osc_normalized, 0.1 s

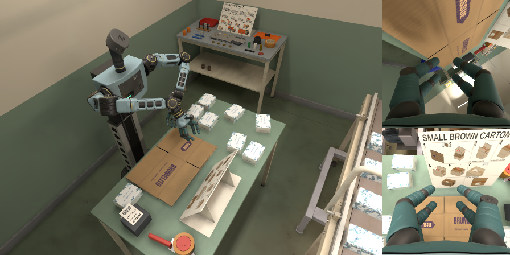R 644 -99 337, 57 0 -82, 0 -100 0, 40, tips 19 -28 131, 19 28 131, -19 28 131, -19 -28 131. L 353 54 135, 20 -76 -62, 82 -21 53, 24, tips 19 20 131, 19 -20 131, -19 -20 131, -19 19 131. Base. Camera 1190 -834 1338, -42 56 -72, 83 55 -6

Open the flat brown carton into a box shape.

[-0.001, -0.002, 0.000, 0.000, 0.000, 0.000, 0.29, 0.000, 0.000, 0.000, 0.000, 0.000, 0.000, 0.000, 0.000, 0.000, 0.000, 0.000, 0.000, -0.018, -0.122, 0.000, 0.030, 0.119, 0.039, 0.57, 0.000, 0.000, 0.000, 0.000, 0.000, 0.000, 0.000, 0.000, 0.000, 0.000, 0.000, 0.000, 0.000, 0.000, 0.000]
